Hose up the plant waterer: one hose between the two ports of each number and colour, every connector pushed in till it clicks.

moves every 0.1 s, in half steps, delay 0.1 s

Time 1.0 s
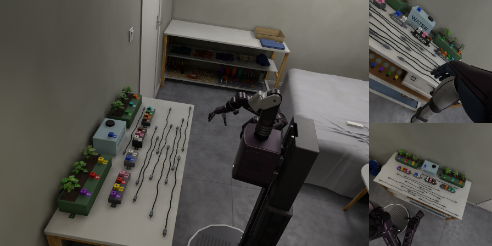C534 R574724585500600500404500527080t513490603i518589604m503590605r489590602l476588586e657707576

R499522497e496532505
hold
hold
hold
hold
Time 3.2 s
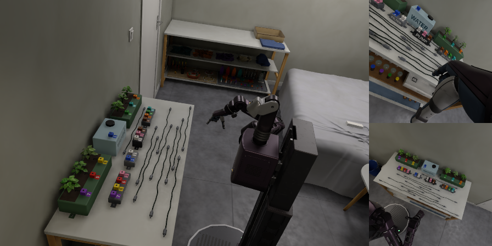C534 R572729584496600496404498529061t513489603i513589604m505537562r492533556l482532550e655715577

R459512490485506516500e480532501
R453514488483506517500e476536501
R447514486482506519500e471540502
R439512481479506522500e465542502
R432512476476504523500e461544502
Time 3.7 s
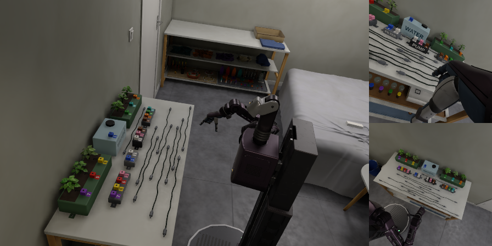C534 R561732582482597484407488534061t513489603i513589604m505537562r492533556l482532550e650723578

R425508471476504523500e454544502
R419506465475502525500e448544501
R413502458474500524500e441544503
R410498450474498524500e434542504
R406490442474496524500e428538504
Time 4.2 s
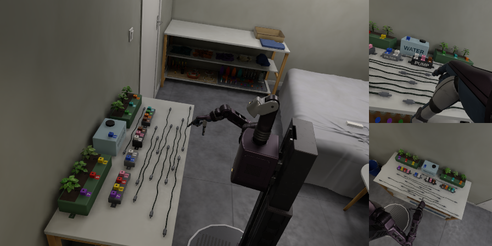C534 R543734575465587466411479539061t513489603i513589604m505537562r492533556l482532550e637734579

R406484433474492524500e423532505
R406480423474490524500e417526504
R410476416475486520500e413520503
R415474405475484514500e409512503
R420474396476480508500e402500505
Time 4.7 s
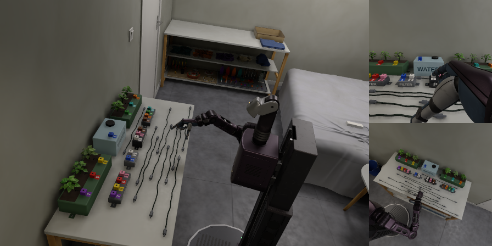C534 R519730558452569446413471540061t513489603i513589604m505537562r492533556l482532550e617741580

R431476390476476501500e402492505
R440478389480474497500e400482504
R447480387484474492500e400470504
R455484390490476487500e402460505
R465490396498478484500e407450503
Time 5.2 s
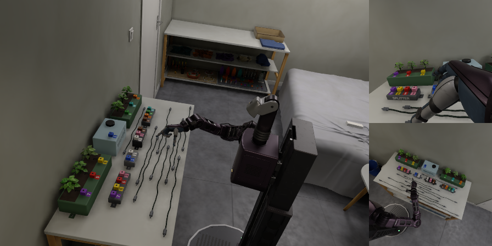C534 R502724531463555425407475528061t513489603i513589604m505537562r492533556l482532550e591738581

R472496406502480484500e413440503
R476500418506484483500e422434502
R480506430511488483500e427428500
R483510444515492482500e436424499
R484512459519496484500e443420497
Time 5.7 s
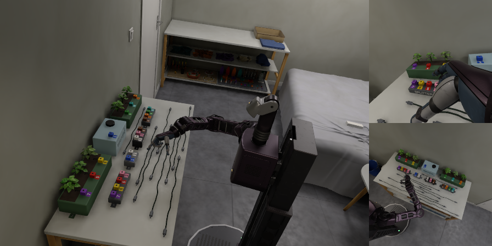C534 R493723506486560421401490510061t513489603i513589604m505537562r492533556l482532550e569724581

R482514474520500486500e452418496
R481516488522502487500e461418496
R482516502523506490500e468418494
R480512512523510492500e476422495
R479510522522512493500e481430493
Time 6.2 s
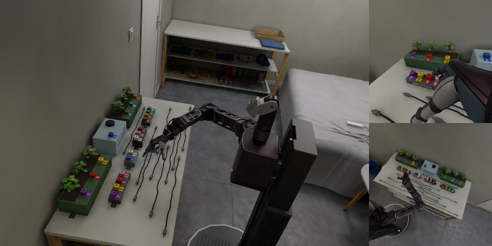C534 R489728501494574433400501510061t513489603i513589604m505537562r492533556l482532550e558703580

R480506529521512495500e487434495
R481504533520512497500e492436493
R483500534519514496500e496440494
R484498535516514498500e500450496
R488494532513512499500e501460496
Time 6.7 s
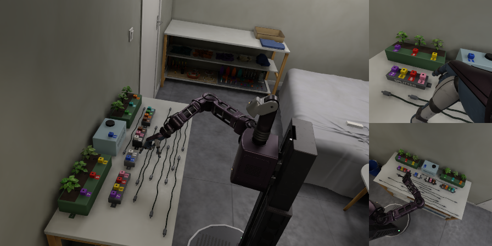C534 R484730508491584446402502519061t513489603i513589604m505537562r492533556l482532550e555687579

R489494528513510501500e503462497
R491494522508508501500e501474496
R494496517506506500500e500482496
R496498509504504500500e501488498
R499498502
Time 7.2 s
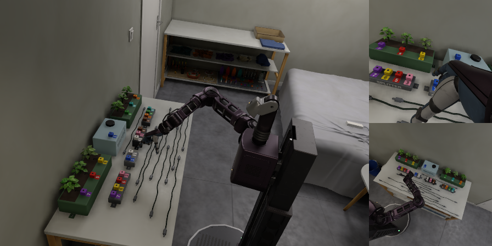C534 R480729516487589455404500529061t513489603i513589604m505537562r492533556l482532550e555679578

hold
hold
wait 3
R504498495
hold
hold
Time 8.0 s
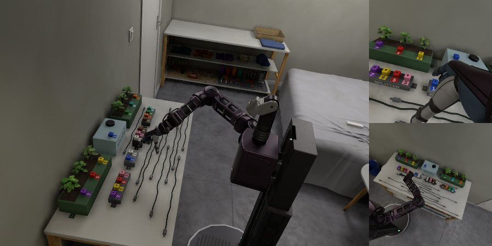C534 R481729517487589457405500530061t513489603i513589604m505537562r492533556l482532550e555678578

hold
B499502504
B497508517
B493517536
B490524550
B489525552
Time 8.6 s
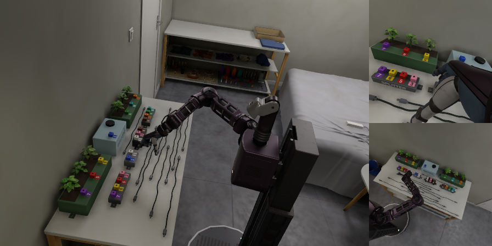C534 R479729508489589456403500525061t513489603i513589604m505537562r492533556l482532550e550678571

B490521544
B494512527
hold
hold
hold
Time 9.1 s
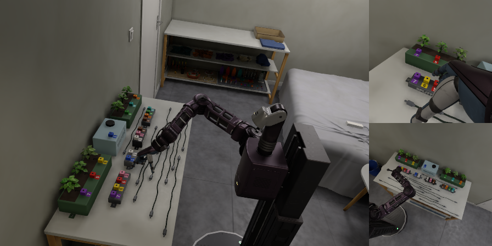C534 R479728480494589455401500513061t513489603i513589604m505537562r492533556l482532550e541678553

hold
hold
R502518494t500505501i500495501
R501540498t500510499i499489497
R499566497t500511496i500489496
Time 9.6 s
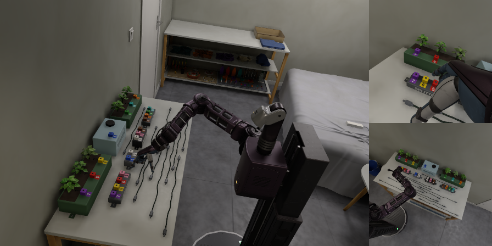C534 R478729481494589455401500513060t513489603i513589604m505537562r492533556l482532550e541678554

R496578494t500513490i500486487
R491586484t500512488i500489489e483552483
R483582476t500512490i500490492e477550472
R479566472t501511494i501491497
R478546474t501509498i501494499
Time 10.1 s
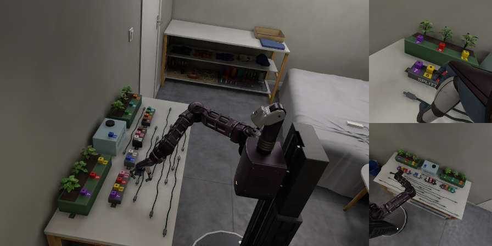C534 R476749478495589455401500513029t513510593i513567592m505537562r492533556l482532550e537690550

R483530478i501495500
R487520484t500502500i500496500
R495508492
R500502496
Rt500503500i500499500
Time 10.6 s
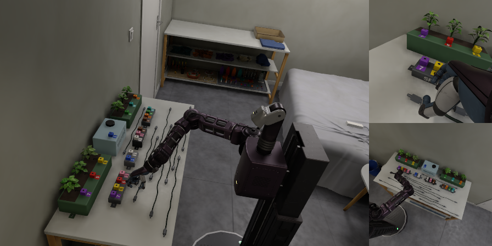C534 R472757474495589455401500513017t514518591i514559592m505537562r492533556l482532550e533696544

Rt500506498i501493497m500500499r500500499
Rt500503500i500499500m499500500
Rt501507498i502492497m500500499l500500499
Rt500499501i499503502m500500501l500501500
R500498500i499503501
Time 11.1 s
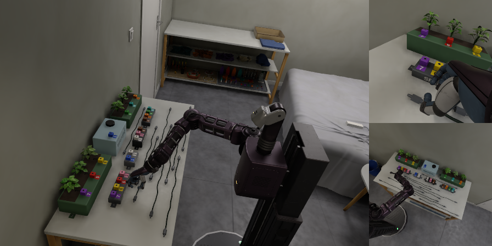C534 R472757474494589455401500513008t514524590i515553590m505537562r492533555l482532550e533696544

Rl500500501
hold
hold
R504522495
R505546493502500501500
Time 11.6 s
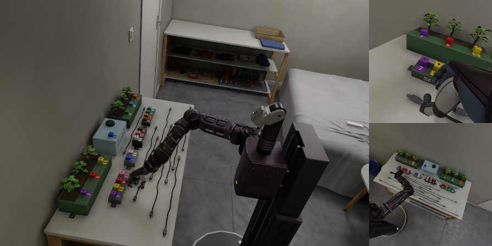C534 R472757474494589455401500513013t514522590i514558592m505537563r492533555l482533550e533696544

R504560491e496538483
R503556493
R502544494
R503530499
hold
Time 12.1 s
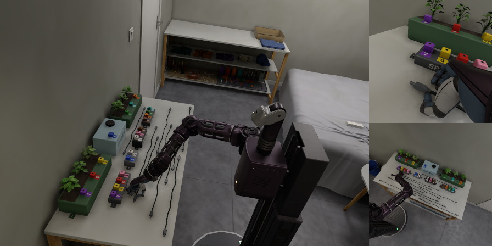C534 R472769473494589456401500513013t514521590i514558592m505537563r492533555l482533550e533705541

R503510499
hold
Rt500499501
Rt499498501
Rt500504501i501496501
hold
Ri500496501
R501508498i500496501
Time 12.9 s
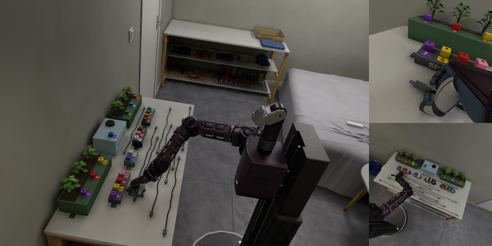C534 R472770473494589455401500513009t515524590i515554591m505537563r492533555l482533550e533706541

Ri500496501
Rt499498501i500496501
Rt498497500i500495500
Ri500495500
hold
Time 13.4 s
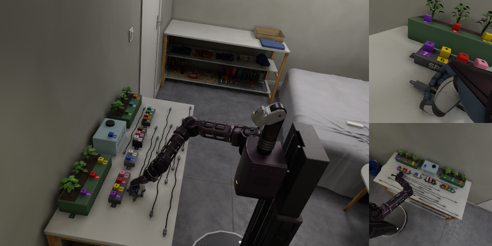C534 R472770473494589455401499513006t516524590i515549591m505537563r492533555l482533550e533706541

Rt499498501i501496501
Ri500496501
hold
Rt499505499i500496498m500500499l500500499
Rt500512496i502492494m500500497r500500498l500500498
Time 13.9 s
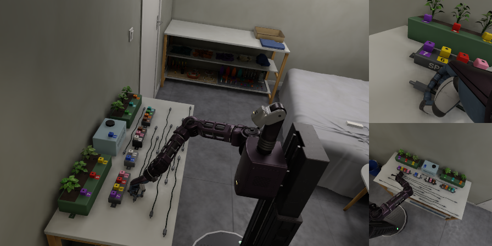C534 R472770473494589455401499513003t516524589i516543591m505537563r492533555l482533550e533706541

Rt501517493i503488490l501500498
Ri503487491m500500497r500500497l501500498
R501500498t501515493m500500497l501501498
R501488498r500500498
R501472498t501515493i503486491m500500497r500500498l500500498
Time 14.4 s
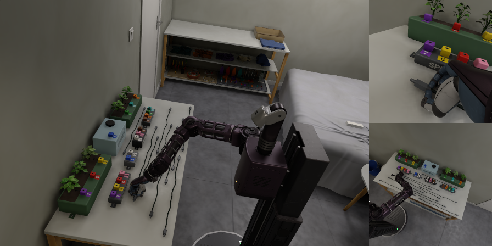C534 R472770473494589456401500513000t516528589i516542590m505537559r492533552l483533548e533706541

R501454498t501514494i503487492r500500498l500500498
R503448499t500509497i502490495m500500497r500500498e496462505
R503450499t500508497i502492495r500500498l500500498
R501466496m500500498r500501498
R501484496m500501498l500501498
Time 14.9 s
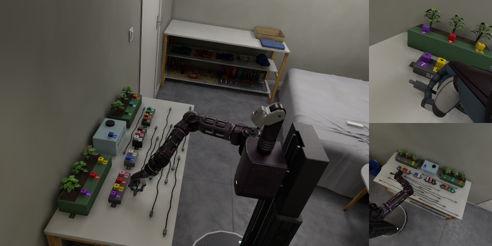C534 R472760473494589455401500513000t515528590i516543592m505537555r492533549l482533545e533699543

hold
R501498498
Ri502491495r499501499l500501499
R501498498502500501500
R500494496509496499500
R495490492518492498500
R491486486527488497500
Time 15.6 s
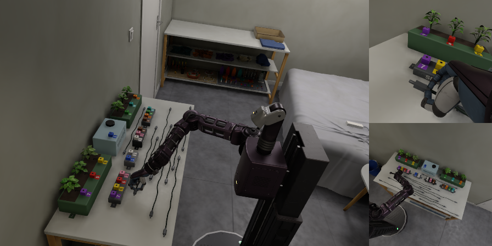C534 R472758473495590457401500512000t515527590i516542592m505538553r491535547l482535543e533696542

R488482482533484498500
R486480482537482499500
R486480482539482500500e482458442
R488480482538482502500e484460440
R488480482538482502500
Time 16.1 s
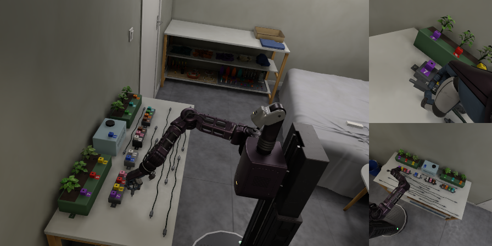C534 R469755470500599484400500498000t515527590i516542592m505538553r491535547l482535543e528687530

R486480482537482504500
R486480482538482506500e492494450
R488480480538482506500e493502452
R488482480538482506500e497494452
R488480482536482507500
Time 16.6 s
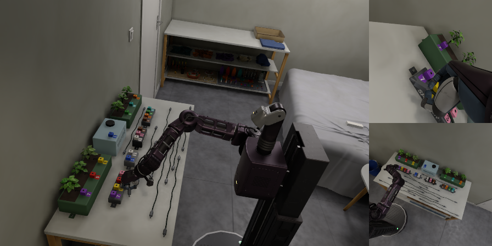C534 R465750467497599516402500482000t515527590i516542592m505538553r491535547l482535543e525682517

R488480482535482509500e498496454
R486480482536482512500e498512461
R488482482535482514500e497522469
R488482482535482514500e499524474
R488482482535480514500e498526471
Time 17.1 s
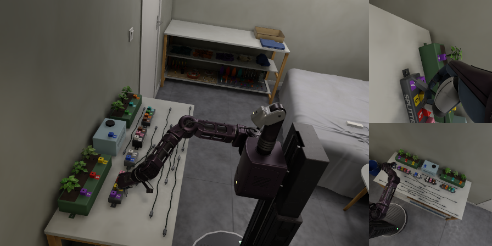C534 R460745464484588545406500467000t515527590i516542592m505538553r491535547l482535543e524683506

R488484482535482516500e500530477
R484484485534482517500e500532478
R480490490533482519500e500532483
R478494496533480519500t500509496r500501499
R480500501533480519500
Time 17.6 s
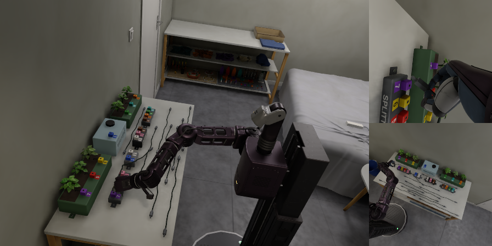C534 R455740461464568564412500452000t515527590i516542592m505538553r491535547l482535543e524690500

R482506508531482520500
R486510509528484522500
R487512512526484521500i502491494e503570527
R489510511525484518500e504578534
R489512517523486518500t500510496e506562530
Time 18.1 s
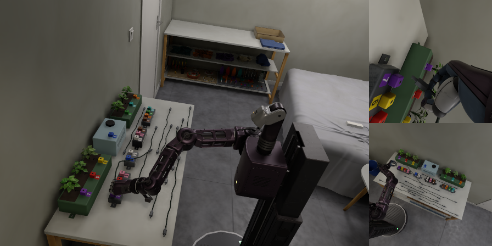C534 R450741462446544572420500440000t515527590i516542592m505538553r491536547l482535542e525697500

R491508512519488518500t500509496e506534517
R495510509514490514500e505532515
R496506505511492511500e505526510
R499502504508494507500
hold
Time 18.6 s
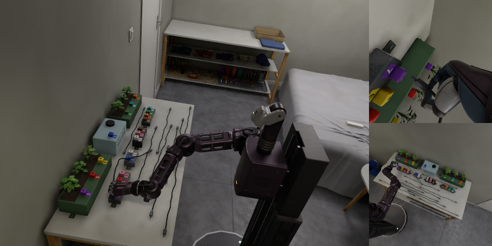C534 R447743465433524571427500431000t515528590i516542592m505538553r491536547l482535542e526708505

hold
R501498498
hold
hold
R503500499
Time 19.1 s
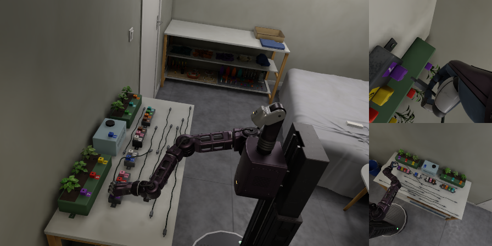C534 R447743466432521570428500430000t515528590i516542592m505538553r491536547l482535542e526709505

hold
hold
hold
hold
hold
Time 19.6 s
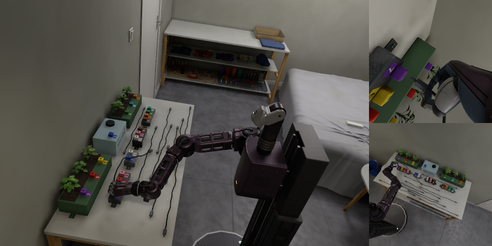C534 R447743466432521570428500430000t515528590i516542592m505538553r491536547l482535542e526709505

hold
hold
hold
hold
hold
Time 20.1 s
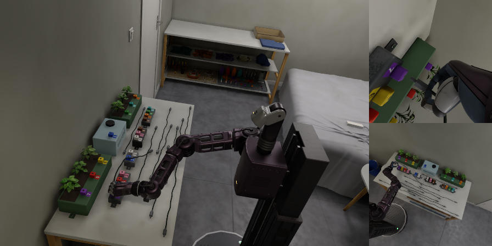C534 R447743466432521570428500430000t515528590i516542592m505538553r491536547l482535542e526709505

hold
hold
R497500501502500501500e501508498
R495504502503502499500e506516500
R497508503e505518498
R499508502503500499500e504514500
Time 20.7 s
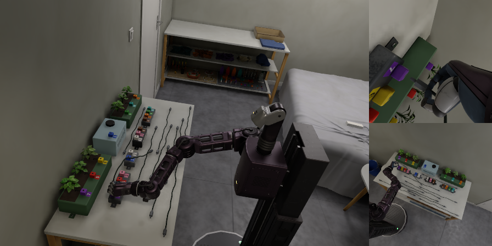C534 R446744466432520571428501431000t515528590i516542592m505538553r491536547l482535542e526710505

Re502508501
R500500500
hold
hold
hold
R503502499499500497500
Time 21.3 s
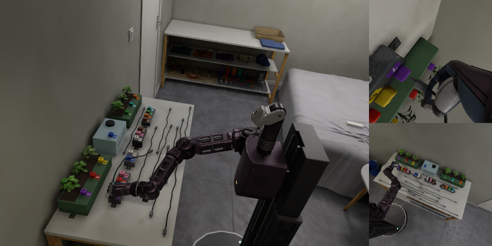C534 R446745467432520571428502431000t515528590i516542592m505538553r491536547l482535542e527712505

R503504499498500495500e503510503
R503506499e505516504
R503506499e506518502
R503508499e504516500
R503510499e505516498
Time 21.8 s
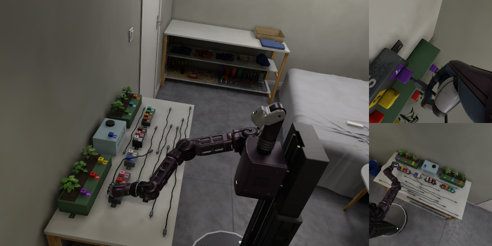C534 R446746466433522570428503431000t515528590i516542592m505538553r491536547l482535542e528715505

R503512499e507518498
R503516499t500510496e508518497
Rt501512495i502489492e505514498
Rt502513494i503487491
Rt502515493i503486489
